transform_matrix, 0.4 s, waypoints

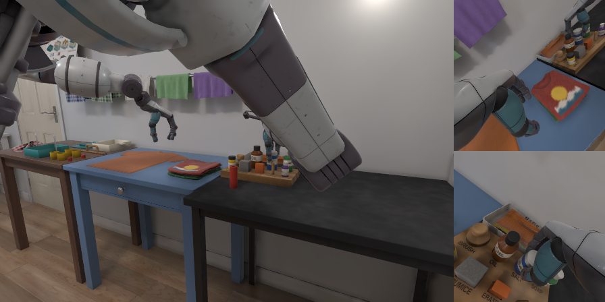R 872 11 872, 0 -2 -100, 98 18 -1, 37, tips 22 27 153, 30 85 154, 6 85 154. L 633 433 956, 0 0 -100, -99 15 0, 60, tips 22 -18 153, 30 -98 154, 6 -98 154. Base. Camera -110 -418 1120, 81 55 -21, 56 -83 -1
right matrix: -0.182 0.983 -0.003 0.872 0.983 0.182 -0.015 0.011 -0.015 -0.006 -1.000 0.872; gripper: 0.037; thumb: 0.022 0.027 0.153; index: 0.030 0.085 0.154; middle: 0.006 0.085 0.154
left matrix: -0.152 -0.988 -0.004 0.633 -0.988 0.152 -0.003 0.433 0.003 0.004 -1.000 0.956; gripper: 0.060; thumb: 0.022 -0.018 0.153; index: 0.030 -0.098 0.154; middle: 0.006 -0.098 0.154
base: 0.000 0.000 0.000

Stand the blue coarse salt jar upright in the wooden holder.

right matrix: -0.182 0.983 -0.002 0.872 0.983 0.182 -0.016 0.011 -0.015 -0.005 -1.000 0.865; gripper: 0.022; thumb: 0.024 0.050 0.147; index: 0.030 0.069 0.150; middle: 0.006 0.077 0.152
left index: 0.029 -0.099 0.154
